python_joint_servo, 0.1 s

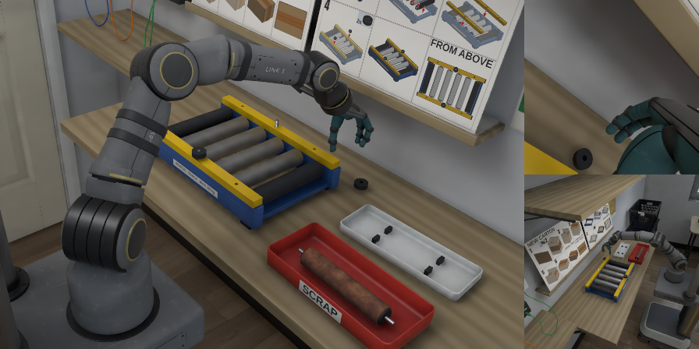R joints 149 -39 136 78 27 37 0, 635 7 116, -1 -1 -100, 97 -23 -1, 56, tips 13 5 104, 18 73 105, 3 74 106. Torso joints 455. Base. Camera -259 -650 766, 58 59 -56, 74 -68 5
arm.servo_j([2.593, -0.686, 2.377, 1.356, 0.466, 0.647, 0.000])
arm.gripper.move(0.056)
arm.move_thumb(0.013, 0.005, 0.104)
arm.move_index(0.018, 0.073, 0.105)
arm.move_middle(0.003, 0.074, 0.106)
torso.move(0.455)
base.move(0.000, 0.000, 0.000)

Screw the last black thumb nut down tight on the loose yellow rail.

arm.servo_j([2.794, -0.792, 2.480, 1.200, 0.691, 0.683, -0.358])
